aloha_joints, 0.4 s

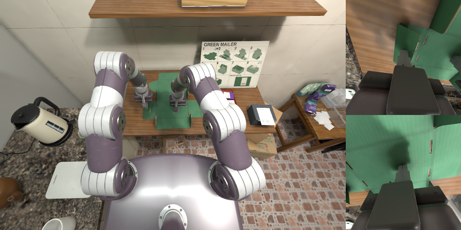R joints -20 59 13 77 0 31 19, 498 -28 15, 0 0 -100, 2 -100 0, 0. L joints -3 49 15 87 0 29 6, 497 167 55, -1 0 -100, 5 -100 0, 0. Torso joints 843. Base. Head 0 60. Camera 7 1 792, 50 0 -87, 0 -100 0
[-0.051, 0.850, 0.270, 1.515, 0.003, 0.512, 0.097, 0.00, -0.352, 1.033, 0.225, 1.345, -0.003, 0.541, 0.337, 0.00, 0.843, 0.000, 0.000, 0.000, -0.001, 1.048]

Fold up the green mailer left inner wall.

[-0.098, 0.931, 0.282, 1.459, 0.012, 0.477, 0.136, 0.00, -0.351, 1.052, 0.226, 1.332, -0.007, 0.537, 0.338, 0.05, 0.842, 0.000, 0.000, 0.000, -0.001, 1.048]
